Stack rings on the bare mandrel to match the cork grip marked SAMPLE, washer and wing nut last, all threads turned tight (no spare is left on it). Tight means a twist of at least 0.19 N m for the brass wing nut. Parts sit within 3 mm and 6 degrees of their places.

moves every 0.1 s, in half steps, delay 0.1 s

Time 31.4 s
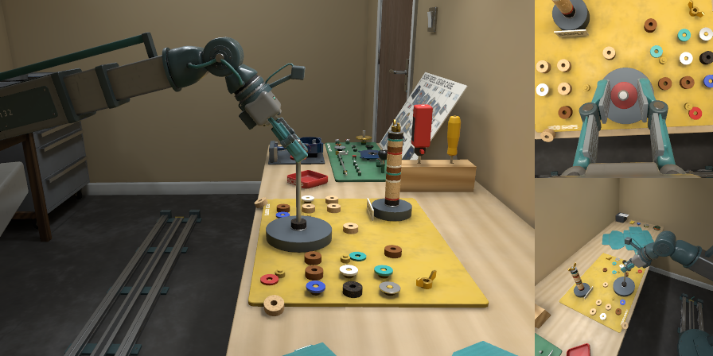C518 R512561472560580496493500400031e453522476

R498616500
R500614500
R500600500
R500578500
R500548500
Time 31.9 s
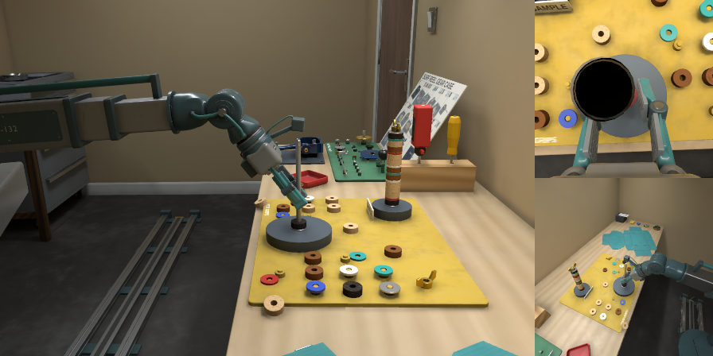C518 R512584472560580496493500400031e453541476

R500526500500500500511
hold
hold
hold
hold
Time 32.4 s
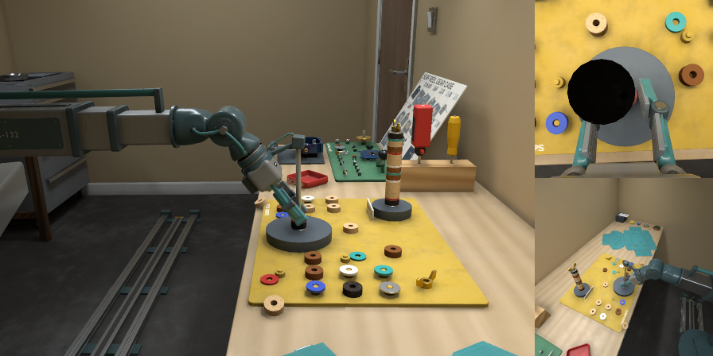C518 R512589472560580496493500400042e453543476

hold
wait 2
R472492502
R447484511
R443480545
R465486584
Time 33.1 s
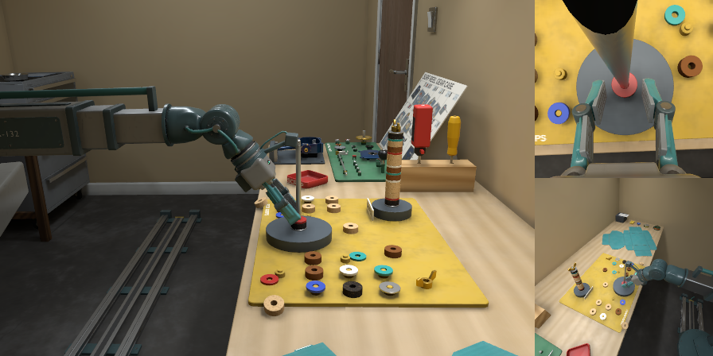C518 R506587474560580496493500400042e447542478

R501496616
R528504632
R548508633
R558510630
R556510608
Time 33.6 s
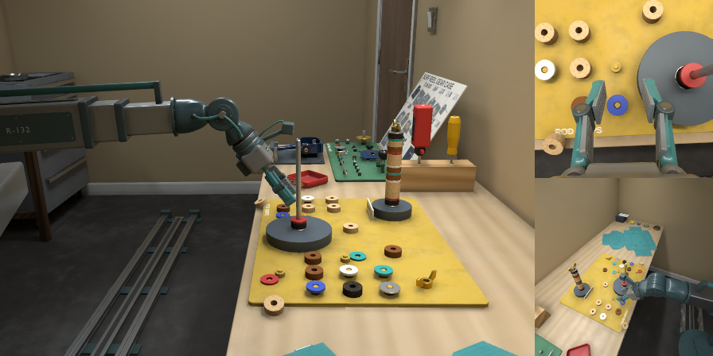C518 R511587500560580496493500400042e452542499

R545508583
R527504550
R513502523
hold
hold
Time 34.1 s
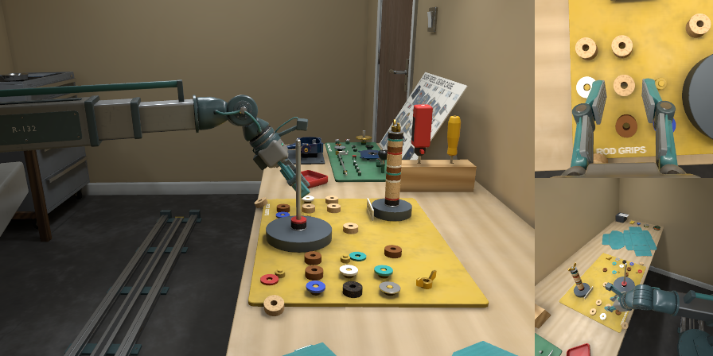C518 R517588511560580496493500400042e458543509

R512520499
R522540497
R524556497
R518556499
R508538500
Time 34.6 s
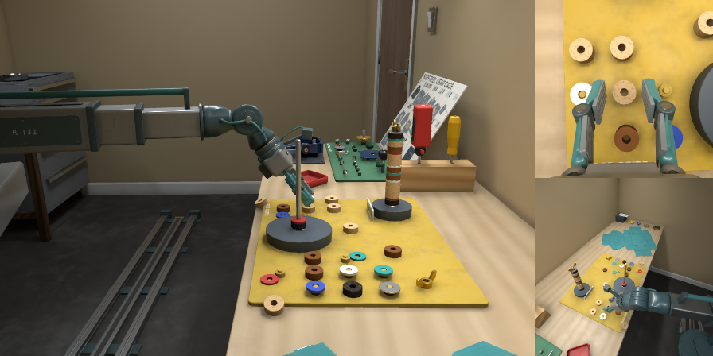C518 R520596511560580496493500400042e461549509

hold
R500506500
R500500500500500500482
hold
hold
